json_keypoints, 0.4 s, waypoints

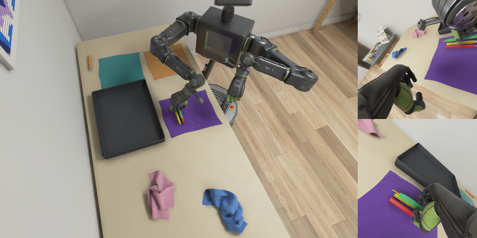R 522 -11 818, -1 0 -100, 74 -67 -1, 4, tips 17 33 106, 18 59 108, 6 45 64, -10 41 58, -22 41 52. L 369 215 905, 0 -1 -100, -99 -13 0, 17, tips 17 -24 106, 17 -69 108, 7 -44 74, -10 -40 66, -22 -39 59. Base. Camera 1107 337 1835, -45 -26 -85, -51 86 0
{"right": {"points": [523.1, -11.0, 937.9, 513.1, -2.7, 818.0, 530.7, -18.5, 817.8], "thumb": [17.5, 33.1, 106.4], "index": [18.3, 58.6, 107.6], "middle": [6.5, 44.8, 63.9], "ring": [-10.4, 41.4, 57.5], "little": [-21.6, 40.7, 52.3]}, "left": {"points": [368.7, 216.1, 1024.7, 350.8, 212.4, 904.7, 387.7, 217.2, 904.8], "thumb": [16.9, -24.2, 106.1], "index": [17.1, -69.3, 107.9], "middle": [6.6, -43.5, 74.3], "ring": [-9.5, -40.1, 66.1], "little": [-21.7, -38.7, 59.2]}, "base": [0.0, 0.0, 0.000]}

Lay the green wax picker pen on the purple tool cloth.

{"right": {"points": [522.8, -9.0, 936.0, 514.1, -2.0, 816.1, 529.0, -15.4, 816.0], "thumb": [17.7, 36.4, 105.0], "index": [18.7, 54.9, 105.6], "ring": [-10.6, 41.6, 57.3], "little": [-21.2, 40.6, 52.2]}, "left": {"points": [368.5, 216.1, 1024.9, 350.8, 212.5, 904.8, 387.4, 217.2, 904.9], "thumb": [16.7, -25.1, 106.1], "index": [17.3, -69.8, 107.9], "middle": [6.6, -43.6, 73.6], "ring": [-9.5, -40.1, 66.2], "little": [-21.3, -38.8, 58.6]}, "base": [0.1, 0.3, 0.000]}
